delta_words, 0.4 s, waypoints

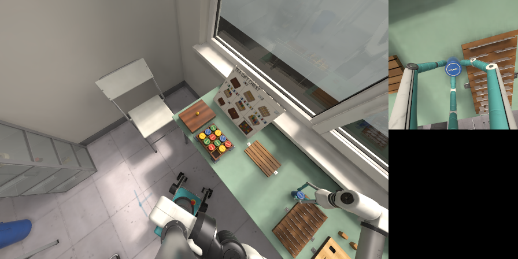R 620 860 -84, 0 100 0, -13 0 -99, 40, tips 0 -26 199, 23 14 199, -23 13 199. Base. Camera 907, -1 93 36, 100 1 0

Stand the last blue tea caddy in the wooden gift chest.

R left 1 up 25 close 17t500521493i475484491m526485491 B500500500
